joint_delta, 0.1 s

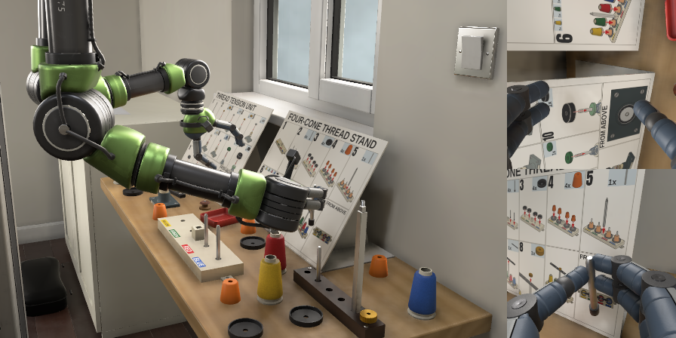R joints 19 -9 83 80 -90 -5, 508 -142 167, 81 52 -26, 53 -85 -5, 2, tips 0 -10 144, 12 8 146, -12 9 147. L joints 15 -12 111 0 -99 -15, 463 300 152, 64 0 -76, -76 0 -64, 81, tips 0 50 146, 12 -48 147, -12 -48 147. Torso joints 726. Base. Camera 28 -1095 513, 33 90 -27, 94 -34 1

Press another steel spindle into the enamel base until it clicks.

R408439570521549530498t500513494i500490495m500486494 L500500500500500500501t500500500i500500500m500500500 B500500500
